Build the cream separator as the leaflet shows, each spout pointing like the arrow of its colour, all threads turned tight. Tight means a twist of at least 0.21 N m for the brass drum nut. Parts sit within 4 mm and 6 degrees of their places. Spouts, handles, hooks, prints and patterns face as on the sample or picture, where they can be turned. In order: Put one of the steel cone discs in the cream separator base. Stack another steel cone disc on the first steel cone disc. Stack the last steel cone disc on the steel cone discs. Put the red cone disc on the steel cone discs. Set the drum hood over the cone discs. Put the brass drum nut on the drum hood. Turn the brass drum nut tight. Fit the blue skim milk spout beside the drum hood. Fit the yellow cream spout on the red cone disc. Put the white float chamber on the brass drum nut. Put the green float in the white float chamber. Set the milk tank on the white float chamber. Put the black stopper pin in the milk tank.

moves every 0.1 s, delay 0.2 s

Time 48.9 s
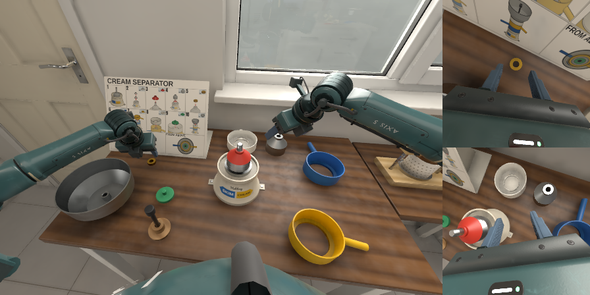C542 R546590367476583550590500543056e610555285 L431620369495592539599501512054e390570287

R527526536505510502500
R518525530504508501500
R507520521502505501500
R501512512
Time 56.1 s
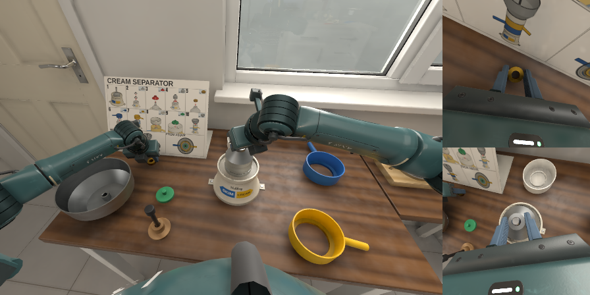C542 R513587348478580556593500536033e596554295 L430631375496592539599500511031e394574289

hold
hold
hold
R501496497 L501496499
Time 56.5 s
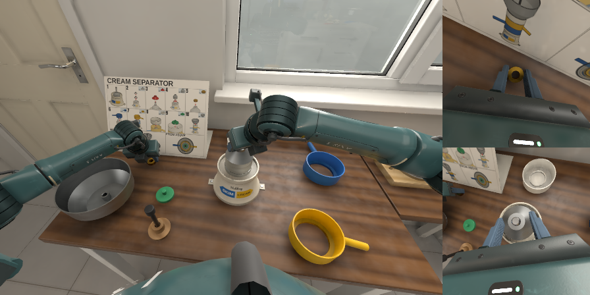C542 R513587348478580556593500536052e596554295 L430631375496592539599500511031e394574289

R502490493 L502489499
R508484490500501500474 L508479496500501500500
R515480489500502500500 L517470490500502500500
R528484495500506500500 L528466484500503500500
R543494505500512500500 L535467479500503500500
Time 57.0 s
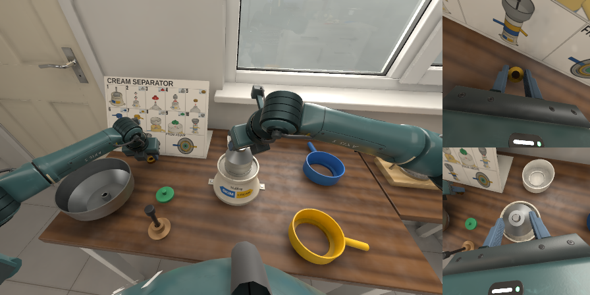C542 R515583345479580556594500535047e600551294 L433625373496592539600500510031e393572289

R551507513499517500500 L539470479500504500500
R550516515499519500500 L540471479499505500500
R546522514500519500500 L540470482499506500500
R542526512500520500500 L540468484500506500500
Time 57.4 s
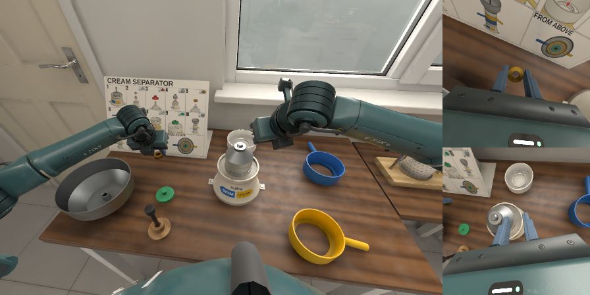C542 R533582348489580559598500517026e608552287 L447612365498592539600500504031e395570293

R540527511500520499500e508506491 L540466487500506500500
R539526511500520499500e505506493 L540465490500506500500
R540525511500520500500 L541467492500506500500
R542526510499520500500 L543469492500506500500
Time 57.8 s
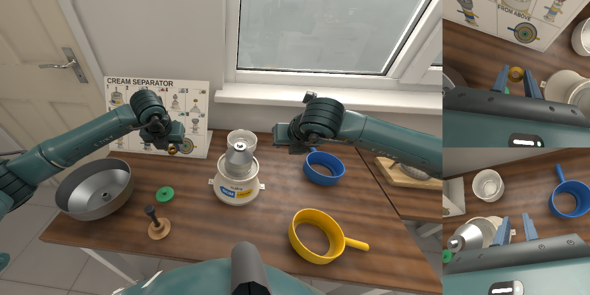C542 R550593353507580559599500489026e612555283 L464598359502592539600500496031e403568300

R543527512499519499500 L545472492500506500500
R542530514500518499500 L547476491500506500500e533482521
R534529514500514500500 L549481489500505499500e534477520
R521522512500509500500 L550485489500505499500e534477517
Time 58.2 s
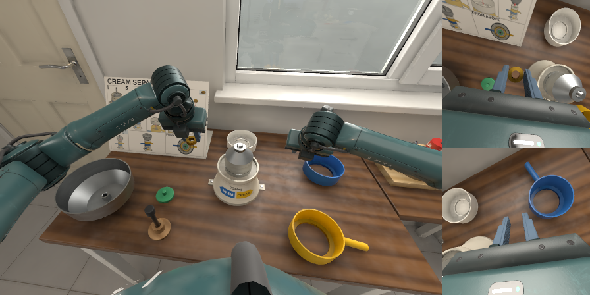C542 R568604358523581554592499461026e614560280 L483586355505592539599500487031e417562310

R509513508500505500500 L550489488500505500500e536479514
L549492488500504500500e539484511
R500501500 L541497489500503499500
L527503493500503499500
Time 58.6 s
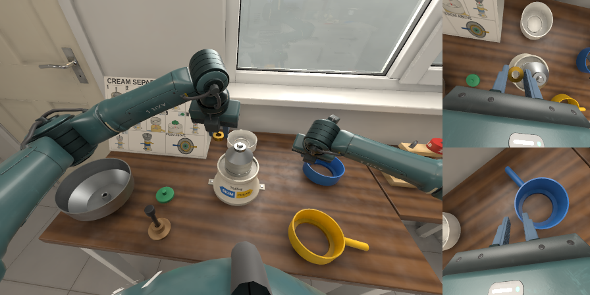C542 R576612363530581551586500450026e612562281 L504580350507592538598501480031e433553316

R500500500 L513505497
L505504499
L501501499
hold
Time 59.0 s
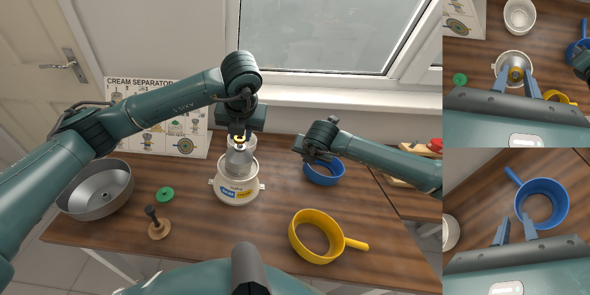C542 R576612363530581551587500450026e612562281 L514580348509592538597500477031e439554317

hold
hold
L500501501
L500503501
L500505500
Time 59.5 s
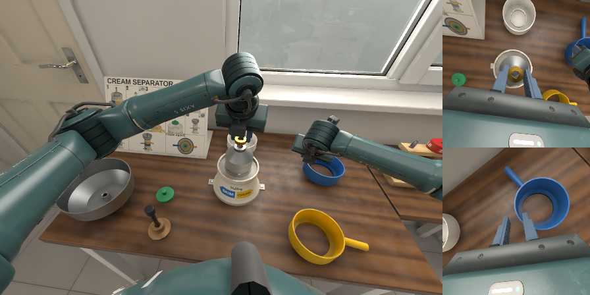C542 R576612363530581551587500450026e612562281 L514581348509592538597500477031e439554317

L500507500
L500507500
L500507500
L500504499500504500500
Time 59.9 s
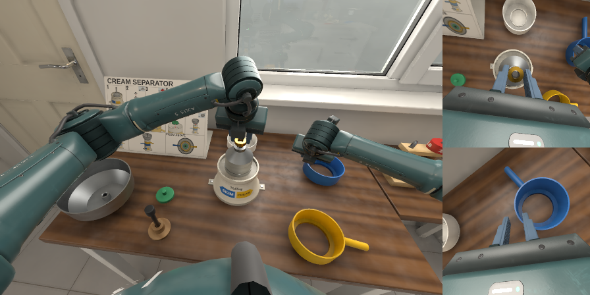C542 R576612363530581551587500450026e612562281 L514583348509592538597500477031e438555317

L501503499500510501500
L501503499499515501500
L501503499499518500500
L501503499499520500500
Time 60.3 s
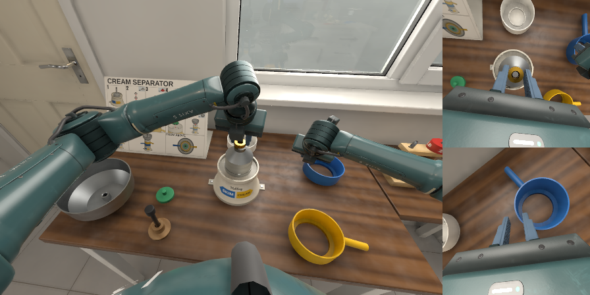C542 R576612363530581551587500450026e612562281 L514584348512592538595500468031e436555317

L501503499500520500500
L501503499500520500500
L501503499499520501500
L501503499499520501500
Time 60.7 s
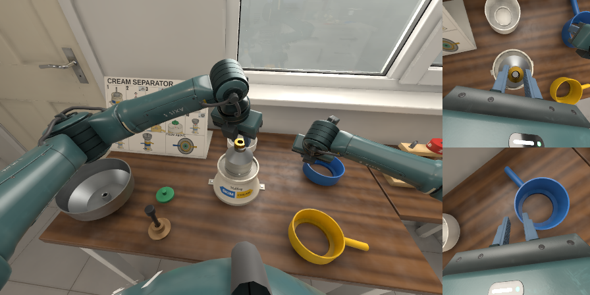C542 R576612363530581551587500450026e612562281 L515584348523592533582500443031e432556316

L501503499500520500500
L501503499500520500500
L501503499499520501500
L500503499499520501500
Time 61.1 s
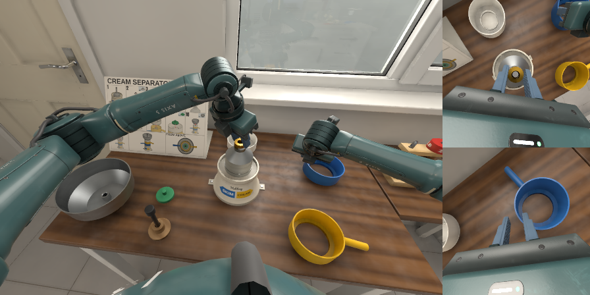C542 R576612363530581551587500450026e612562281 L515584347531592525563500422031e429556315

L500503499500521500500
L500502499500521500500
L500502499500520501500
L500502499500520501500
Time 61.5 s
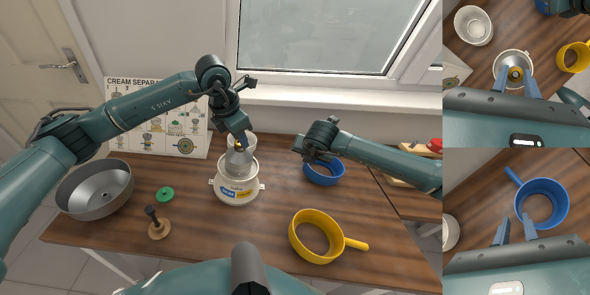C542 R576612363530581551587500450026e612562281 L515584347537592515538500407031e428556315

L500502499500520500500
L500502499500520500500
L500502499500520501500
L500502499500520501500
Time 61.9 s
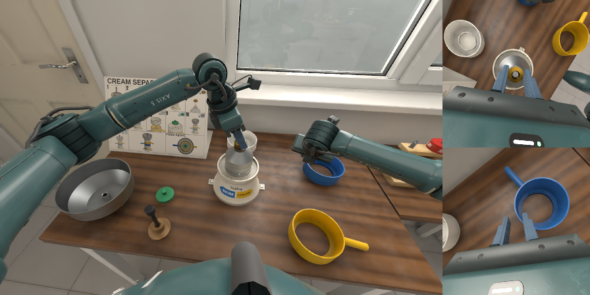C542 R576612363530581551587500450026e612562281 L516584347539592504510500401031e429556315

L500502499500520500500
L500502499500520500500
L499502499500520501500
L499502499500517501500
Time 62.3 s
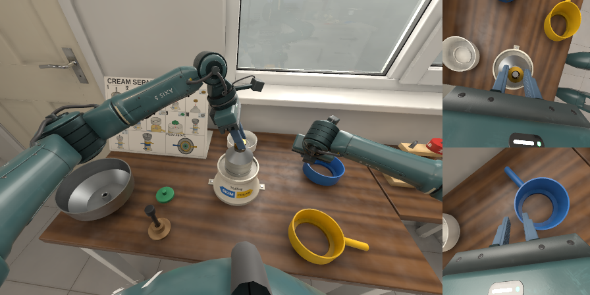C542 R576612363530581551587500450026e612562281 L516584346539592493482500402031e432555316

L500502499500513500500
L500502499500507500500
L500502500
hold
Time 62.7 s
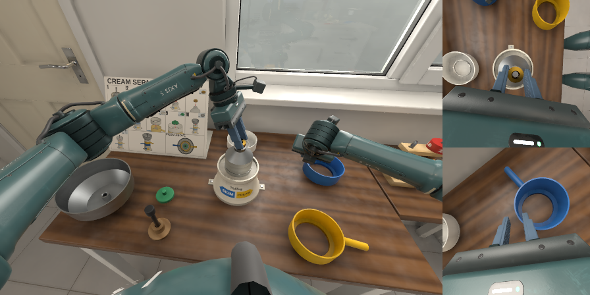C542 R576612363530581551587500450026e612562281 L515584346536592485461500408031e434554316

hold
L500502500500500500513
hold
hold
hold
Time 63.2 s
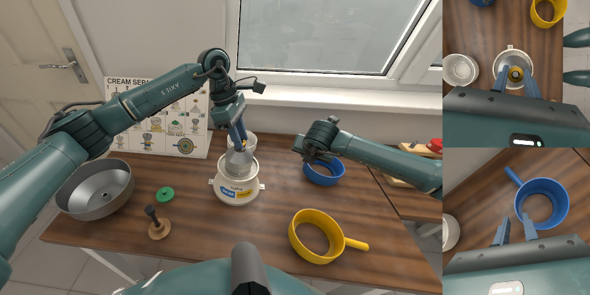C542 R576612363530581551587500450026e612562281 L515584346536592485460500408036e434554316

L499500500501500502500
L499501500502500506500
L499501501504500510500
L498500501506500513500
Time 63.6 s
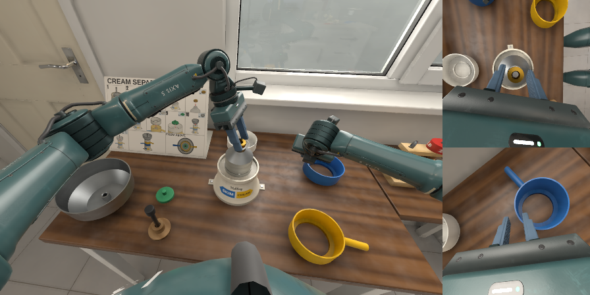C542 R576612363530581551587500450026e612562281 L515584346534593486460500408044e435553317

L498500501507500515500
L498500501507500516500
L498501501506500515500
L498501501505500512500
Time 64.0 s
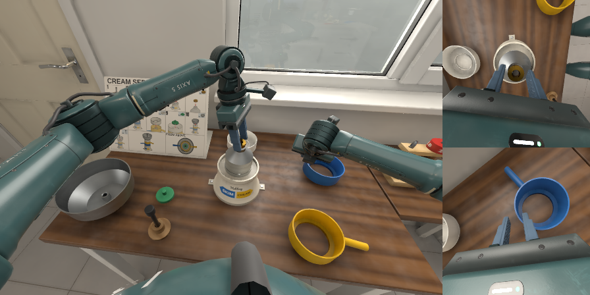C542 R576612363530581551587500450026e612562281 L515585346515599494460500408044e442547318

L499500500503489508500e510488501
L499500500501468504500
L500500500500453501500
L500500500500448499500
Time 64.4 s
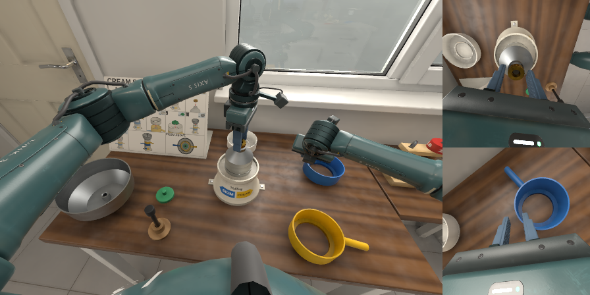C542 R576612363530581551587500450026e612562281 L514584346500600500472500404044e446543318

L500500500501447499500
L500500500501447500500
L500500500500447500500
L500500500500447500500
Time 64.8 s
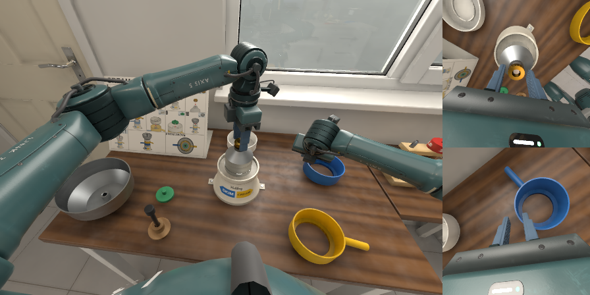C542 R576612363530581551587500450026e612562281 L514584346500600500545500411044e446543318

L500500500500447500500
L501500500500448500500
L501500500500448500500
L500500500501447500500
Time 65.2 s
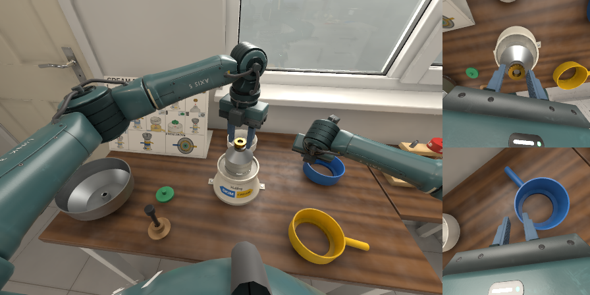C542 R576612363530581551587500450026e612562281 L514584346500600500595500468044e446544318

L500500500501447500500
L500500500500447500500
L500500500500447500500e498492500
L500500500500447500500
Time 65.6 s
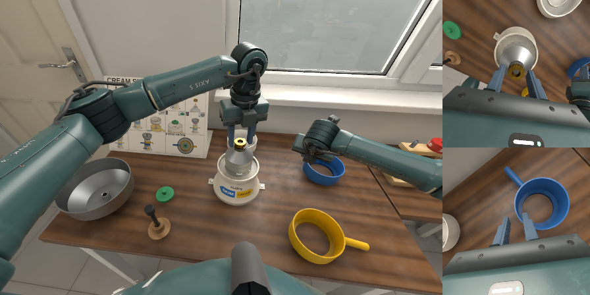C542 R576612363530581551587500450026e612562281 L514584346500600500591500542044e446545318

L500500500501447500500
L500501500500447500500
L500500500500453500500
L499500500500463500500
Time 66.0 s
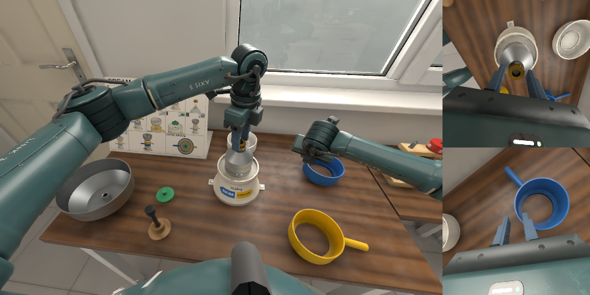C542 R576613363530581551587500450026e612562281 L514585346500600501535499594044e446544318

L500500500500477500500
L500500500500490500500
hold
hold
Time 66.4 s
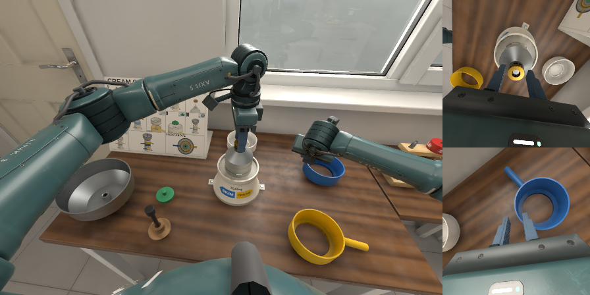C542 R576613363530581551587500450026e612562281 L514585346500600500490500599044e446544318

L500500500500500500460
L500500500500500500460
L500500500500500500460
hold
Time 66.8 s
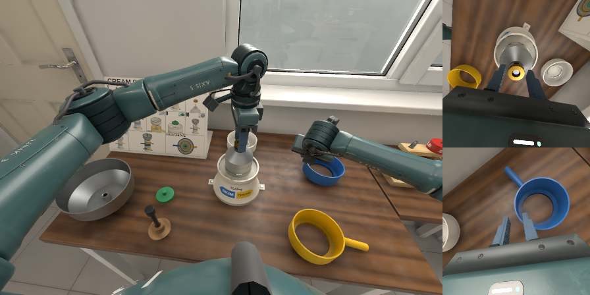C542 R576613363530581551587500450026e612562281 L514585346500600500489500599036e446544318

hold
hold
L500500500500512500500
L500500500500533500500
L500500500500549500500
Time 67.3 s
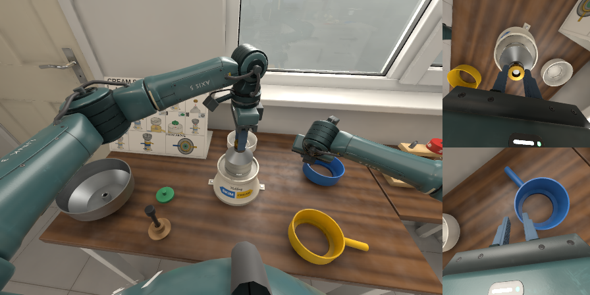C542 R576613363530581551587500450026e612562281 L514585346500600500490500600031e446544318

L500500500500555500500
L500500500500556500500
L500500500499556500500
L500500500499555500500
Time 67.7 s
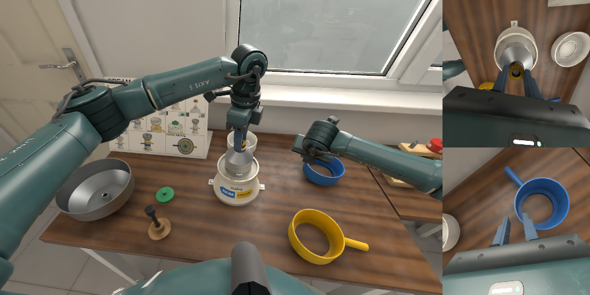C542 R576613363530581551587500450026e612562281 L514585346500600501557499582031e445543318

L500500500500555500500
L500500500500555500500
L500500500500555501500
L500500500500556501500
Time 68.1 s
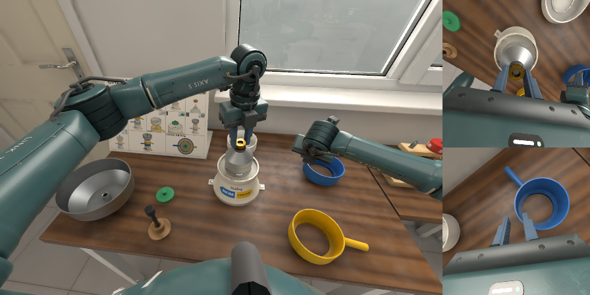C542 R576613363530581551587500450026e612562281 L514585346501600500599499516031e445542318

L500500500499556501500
L500500500499555501500
L500500500500555500500
L499500500500556500500
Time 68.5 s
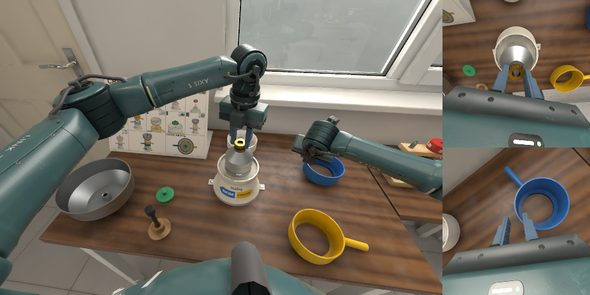C542 R576613363530581551587500450026e612562281 L514585346500600500580499440031e445542318

L499500500500556500500
L499500500500556500500
L499500500499555500500
L499500500499555501500
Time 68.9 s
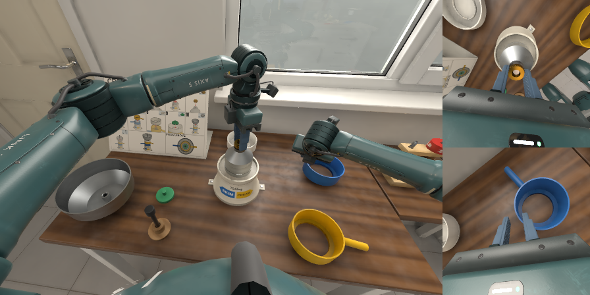C542 R576613363530581551587500450026e612562281 L514585346500600500511500401031e445541318

L499500500500556501500
L499500500500556500500
L499500500499555500500
L499500500500555501500
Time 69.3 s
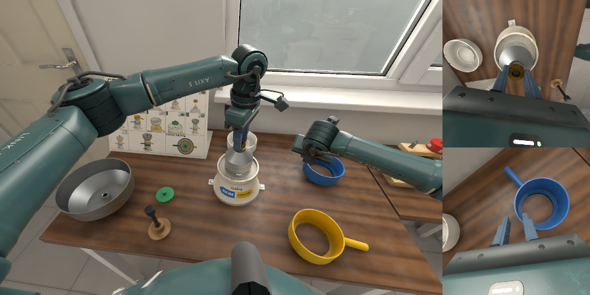C542 R576613363530581551587500450026e612562281 L514585346500600500435500424031e445540318

L499500501500556501500
L499500501500555501500
L499500501500555501500
L499500501500556501500
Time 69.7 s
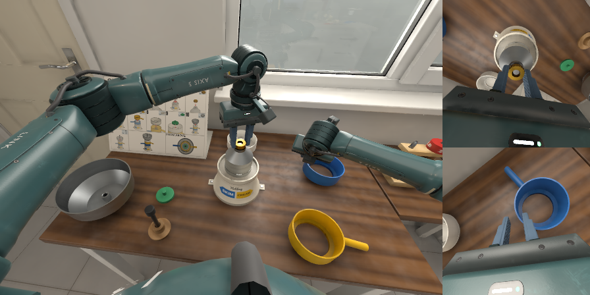C542 R576613363530581551587500450026e612562281 L514585346500600500400500494031e445540318

L500500501500556501500
L500500501500550501500
L500500501500539501500
L500500501500525501500
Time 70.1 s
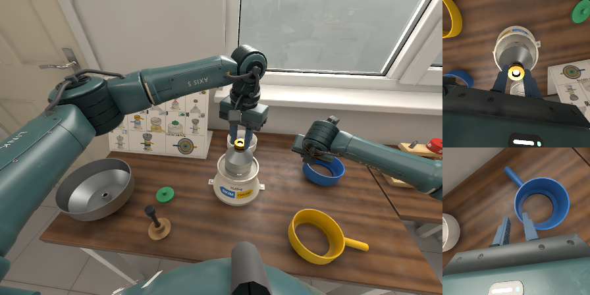C542 R576613363530581551587500450026e612562281 L514586346500600500426500567031e445540318

hold
hold
hold
L500500501501500500513
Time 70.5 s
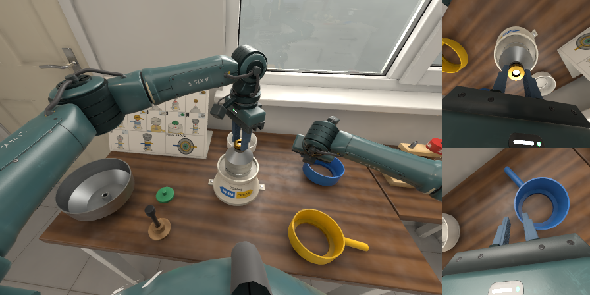C542 R576613363530581551587500450026e612562281 L514586346500600500450500586031e445539318

hold
L500500500
hold
L500500499500488500500
